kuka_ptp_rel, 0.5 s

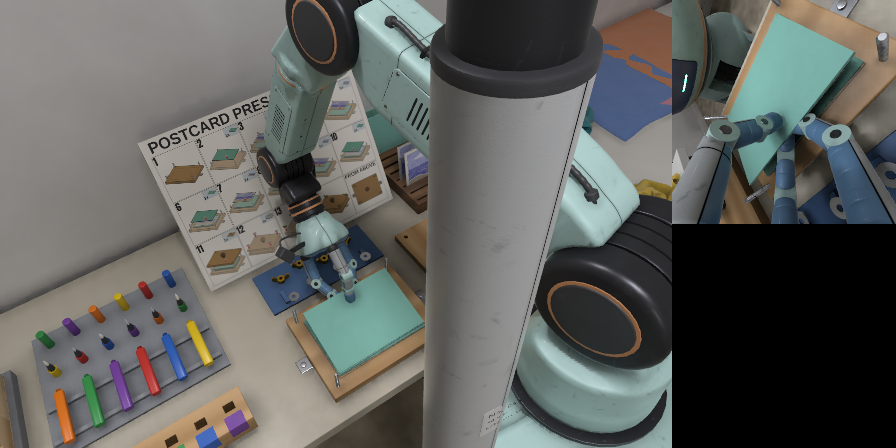R joints -19 58 94 9 68 5, 307 151 829, -71 -7 -70, 70 9 -71, 3, tips 0 -10 146, 6 7 147, -7 7 147. Torso joints 319. Base. Camera -150 318 1559, 63 -22 -75, -42 -90 -8

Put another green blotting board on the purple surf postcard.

PTP_REL {A1 -0.23, A2 -0.12, A3 -0.32, A4 -0.46, A5 0.16, A6 0.96}
GRIP(23.3)
SET_thumb({thumb_x 0.0, thumb_y -11.0, thumb_z 1.8})
SET_index({index_x 13.6, index_y 7.1, index_z 2.6})
SET_middle({middle_x -11.9, middle_y 6.5, middle_z 2.5})
